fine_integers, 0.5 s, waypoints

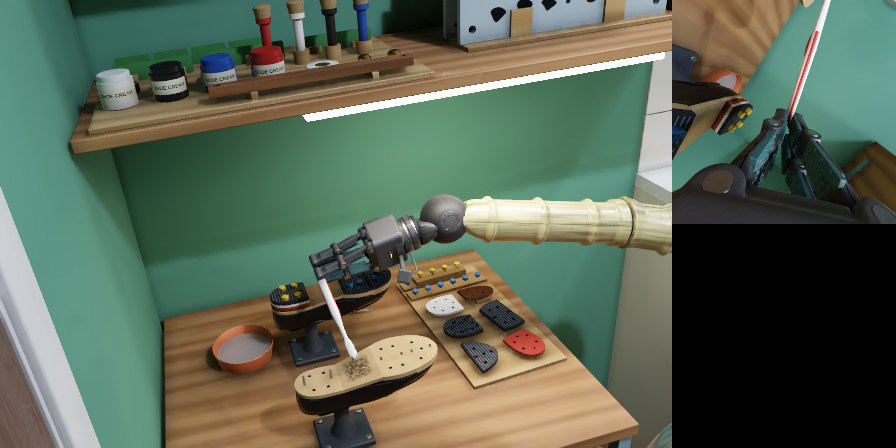R 711 279 220, 7 97 -22, -34 23 91, 6. Base. Camera -200 464 792, 86 -20 -46, -28 -95 -10
71076,27876,22049,-3316,22371,17615,612,0,0,0

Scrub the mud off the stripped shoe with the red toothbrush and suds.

71047,27427,21543,-3963,22260,17544,0,15,0,0
